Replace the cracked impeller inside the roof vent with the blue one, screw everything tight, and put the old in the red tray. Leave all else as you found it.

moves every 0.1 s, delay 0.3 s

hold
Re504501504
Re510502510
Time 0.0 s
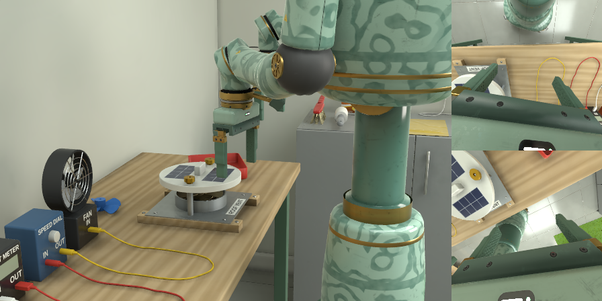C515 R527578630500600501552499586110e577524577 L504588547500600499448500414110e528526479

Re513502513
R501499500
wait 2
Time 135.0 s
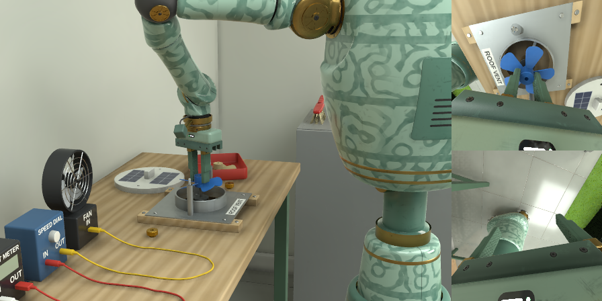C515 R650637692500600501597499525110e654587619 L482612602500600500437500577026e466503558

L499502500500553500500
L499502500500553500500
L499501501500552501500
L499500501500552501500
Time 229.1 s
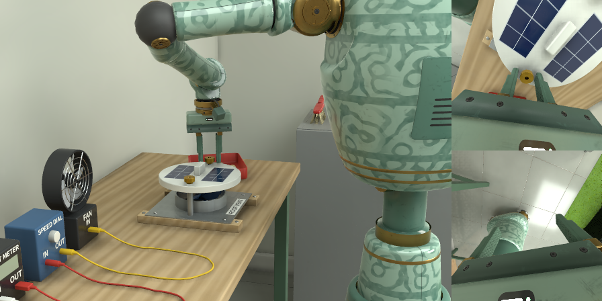C515 R650637692500600501597499525110e654587619 L487606622500600500402500479034e465516562

L500499500500442500500
L500500500500442500500
L500500499500442499500
L500500500500446500500
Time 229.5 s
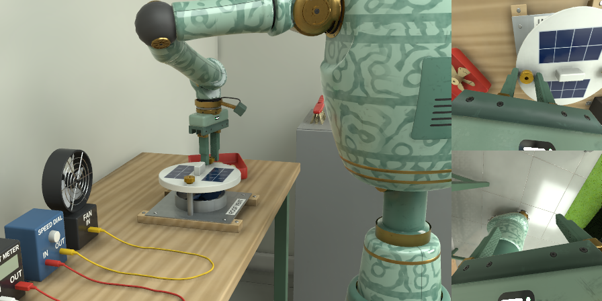C515 R650637692500600501597499525110e654587619 L488606621500600500455500411034e465516562

L500500500500466500500
L500499500500488500500
hold
hold
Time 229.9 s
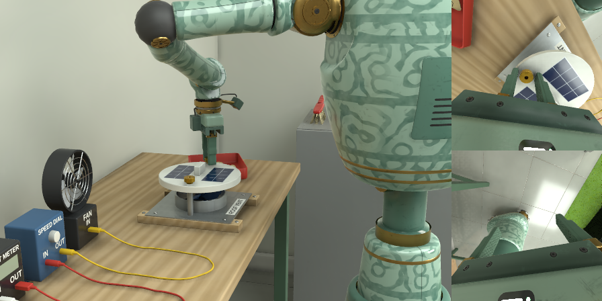C515 R650637692500600501597499525110e654587619 L487606621500600500538500408034e465516562

L501500500500525500466
L501500500501550500500
L501500500501558500500
L501500500500558500500
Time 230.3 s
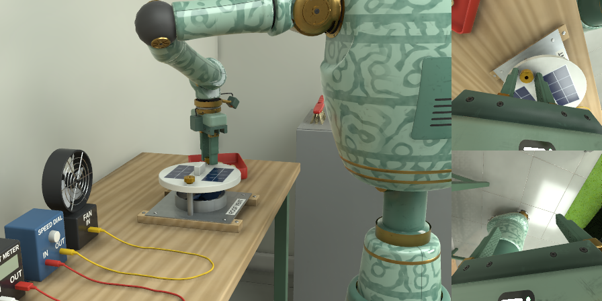C515 R650637692500600501597499525110e654587619 L487606621500600500548500412034e465516562

L501500499500558500500
L501500499501559500500
L501500499500559500500
L501500499500558500500
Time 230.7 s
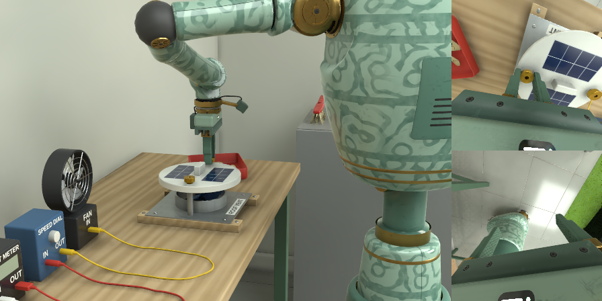C515 R650637692500600501597499525110e654587619 L487606622500600500459500409025e465516562

L501500499500558500500
L500500499500559500500
L500500499500559500500
L500500499500558500500
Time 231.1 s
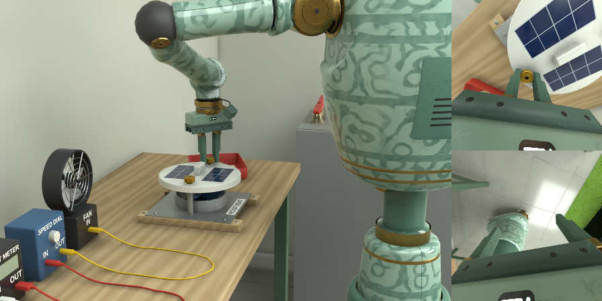C515 R650637692500600501597499525110e654587619 L487606622500600500407500464025e465516562

L500500499500558500500
L500500499501559500500
L500500499500559500500
L500500499500558500500
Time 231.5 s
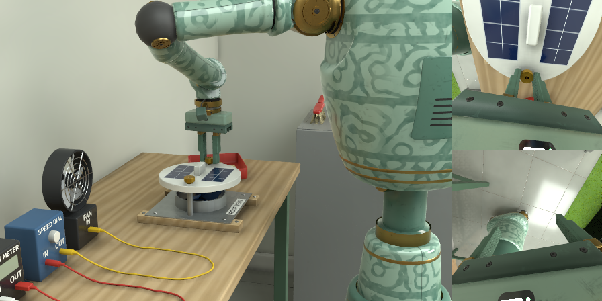C515 R650637692500600501597499525110e654587619 L488606622500600500419500559025e465516563

L500500499501558500500
L500500499501559500500
L500500500501559500500
L500500500501558500500
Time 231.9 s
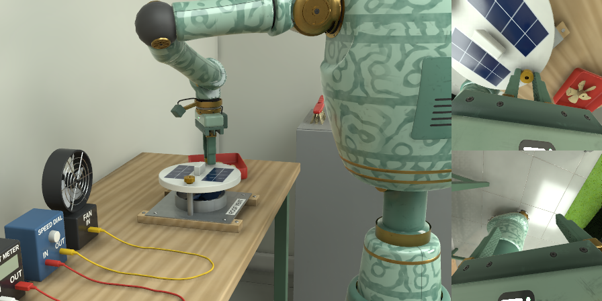C515 R650637692500600501597499525110e654587619 L488606622500600500484500599025e465516562

L500500500501558500500
L500500500501559500500
L500500500501559500500
L500500500501558500500
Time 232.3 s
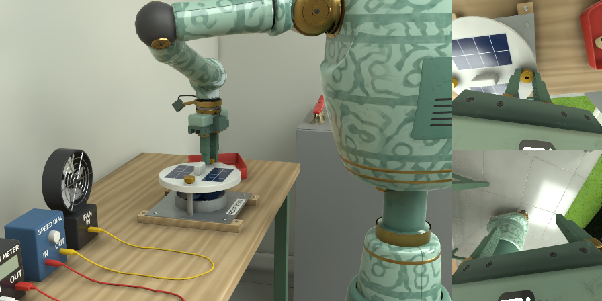C515 R650637692500600501597499525110e654587619 L488606621500600500575500567025e465516562

L500500500500558500500
L500500500500554500500
L500500500500534500500
L501500500500512500500
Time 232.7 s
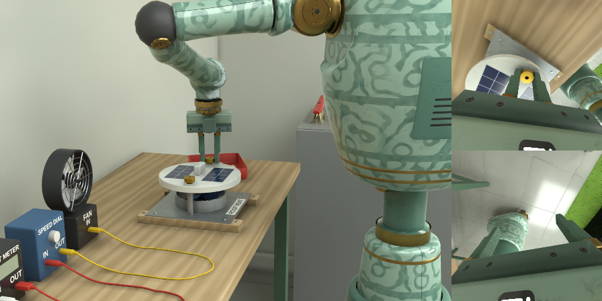C515 R650637692500600501597499525110e654587619 L487606621500600500599500484025e465516562

hold
hold
L501500500500475500510
L501500500500450500500
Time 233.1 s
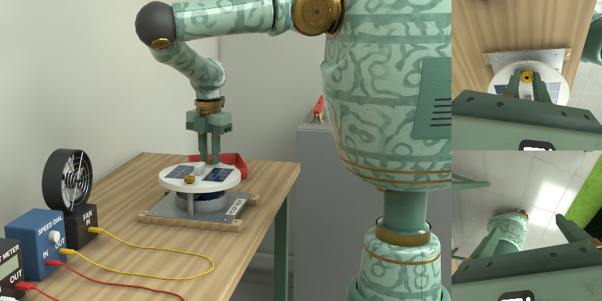C515 R650637692500600501597499525110e654587619 L487606621500600500584500445025e465516562

L500500500500442500500
L500500500500442500500
L500499500500441500500
L500499499500441500500
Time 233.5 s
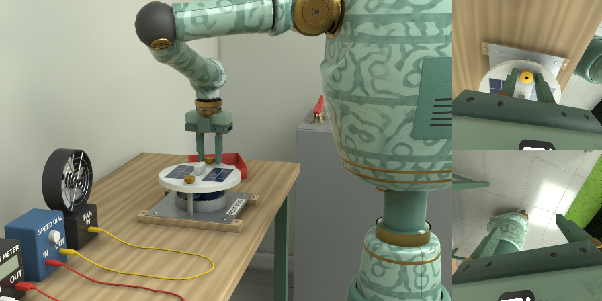C515 R650637692500600501597499525110e654587619 L488606621500600500598500479035e465516563

L500500499500442500500
L500500500500442500500
L500500500500442500500
L500499500500442500500
